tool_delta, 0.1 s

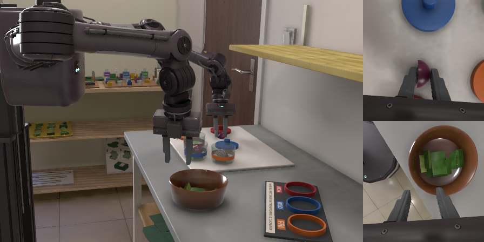R -1 354 993, 3 98 18, 98 0 -18, 42. L 164 464 1591, 3 95 -31, -100 0 -10, 23. Base. Camera 490, 1 25 97, 100 -2 0

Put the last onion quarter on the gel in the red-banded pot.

R500500500 L502501493500500500498 B500500500
